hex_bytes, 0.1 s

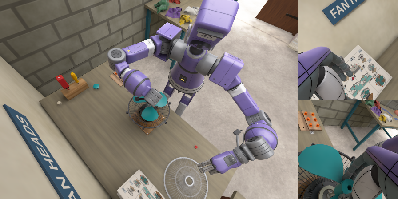R 66 784 440, 1 100 -9, 14 9 99, 26, tips 15 24 124, 23 64 125, 6 68 125, -11 43 56. L 311 680 67, -27 96 -11, 88 29 37, 46, tips 15 -16 124, 24 -77 126, 6 -77 126, -10 -40 66. Base. Camera 1040, 7 86 50, 100 -8 0

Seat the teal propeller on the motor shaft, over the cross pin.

80580881680E80080BE13800800800800800800800800800800800800800800800800800800850800800800800800800800800800800800800800800800
